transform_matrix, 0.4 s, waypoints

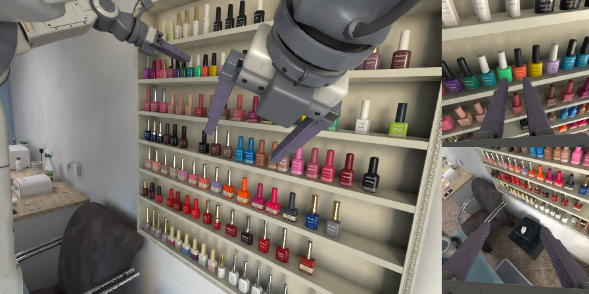R 529 -255 1464, 45 66 -60, 59 -72 -35, 80. L 801 183 1636, 94 -17 -30, -18 -98 0, 22. Camera 277 -428 1507, 75 64 -18, 65 -76 5
right matrix: 0.667 0.595 0.449 0.529 0.198 -0.722 0.663 -0.255 0.719 -0.353 -0.599 1.464; gripper: 0.080
left matrix: 0.294 -0.179 0.939 0.801 -0.051 -0.984 -0.172 0.183 0.954 0.003 -0.298 1.636; gripper: 0.022

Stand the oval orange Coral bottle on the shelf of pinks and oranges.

right matrix: 0.667 0.595 0.449 0.529 0.198 -0.722 0.663 -0.255 0.719 -0.354 -0.599 1.464
left matrix: 0.271 -0.177 0.946 0.800 -0.046 -0.984 -0.170 0.174 0.961 0.002 -0.275 1.664
